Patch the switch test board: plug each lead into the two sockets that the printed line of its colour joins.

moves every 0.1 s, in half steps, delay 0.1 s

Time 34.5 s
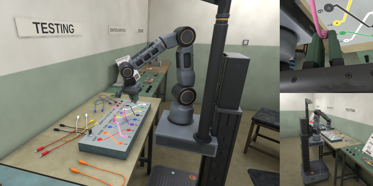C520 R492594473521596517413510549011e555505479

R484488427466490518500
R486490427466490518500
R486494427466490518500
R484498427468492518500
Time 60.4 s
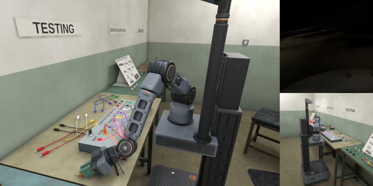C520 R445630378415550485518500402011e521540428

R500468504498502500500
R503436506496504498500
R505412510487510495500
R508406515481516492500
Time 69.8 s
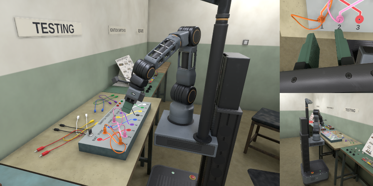C520 R482585424467594493514512598029e559505478

R469516566480520478500
R469518566480522480500
R469518566480522478500
R469518566481520478500
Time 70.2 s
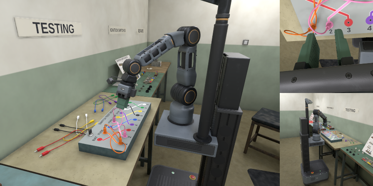C520 R475588439481596482532524592029e557505478

R467518566481520478500
R467518564481522478500
R467518566480522478500
R469518566480520478500
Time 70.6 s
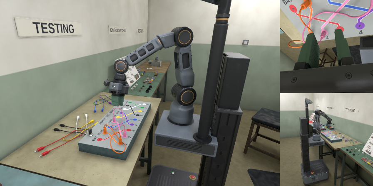C520 R468592453493595469551530581029e547506478

R467518566481520478500
R465520566481522478500
R467522566481522478500
R467524568481522478500
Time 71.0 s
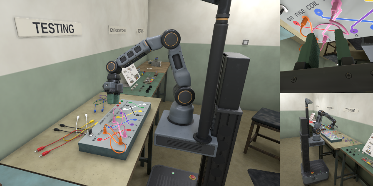C520 R461597468503589455568531566029e533510483

R465526570480520478500
R465528568480520480500
R465530568481522478500
R465530568481522478500
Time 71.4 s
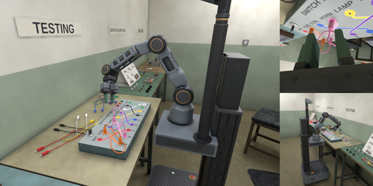C520 R453603483509580441583527549029e519518492

R465530568480522478500
R465530570480522478500
R465530570480520478500
R465532570481520478500
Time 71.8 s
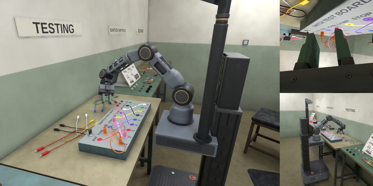C520 R445609498511568428593518532029e507532504

R463536570481522478500
R465540568480522480500
R463544570480522480500
R470544558484518484500
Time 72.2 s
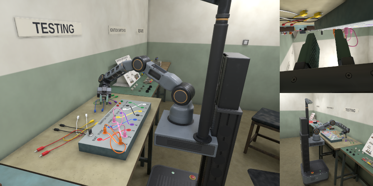C520 R437618514509555417599505514029e499553517

R480544540489512487500
R488530521493508493500
hold
R498502500
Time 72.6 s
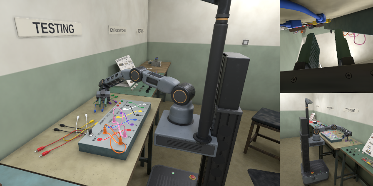C520 R434624520507549413600499507029e497566521

R500500498
hold
R500506500
R498518498502500502500
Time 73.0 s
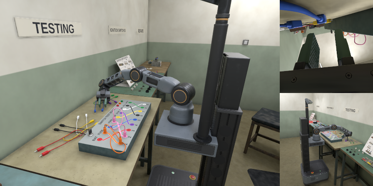C520 R434625520507549413600500507029e497566521

R498526498
R500526500502500500500
R500520500
hold
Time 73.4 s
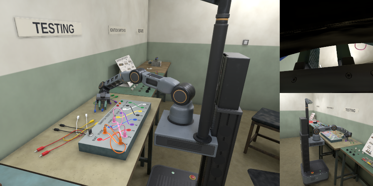C520 R434630519506550414600500507029e496569521

R500502500
R500502500500500500471
hold
hold
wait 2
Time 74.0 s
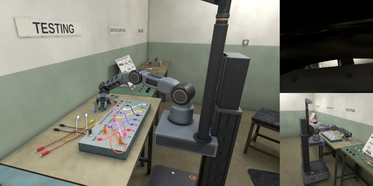C520 R434630519507550414600500507020e496569522

hold
hold
hold
R500494498
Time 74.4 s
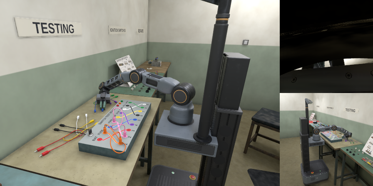C520 R434630520507550414600500507011e496569522

R501470490504498504500
R506444479509494507500
R514442464519490512500
R519452450526486515500
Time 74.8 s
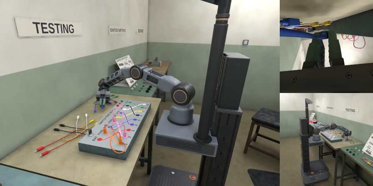C520 R435622516507555417599503510011e497561519

R522460443528484517500
R522468445528484517500
R522472445528484517500
R522474443530484517500
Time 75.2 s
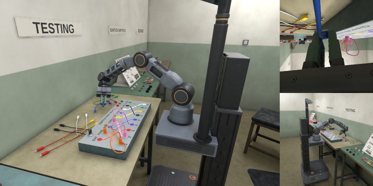C520 R440614504507572431596513523011e503539509

R520476445528484517500
R520476447528484517500
R520476447528484517500
R520476445528484517500
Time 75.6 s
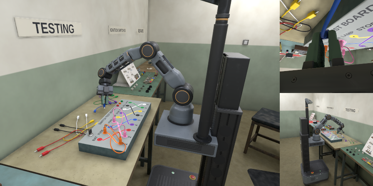C520 R444609492504586450590519539011e512525497

R520476447528484517500
R520476447528484517500
R518476448528484517500
R518478448528484517500
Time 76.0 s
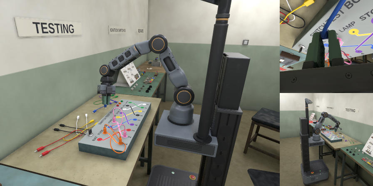C520 R449603479495596472581520555011e526513484

R520478447528484517500
R521478449528484517500
R519480450528484519500
R519484450528486517500
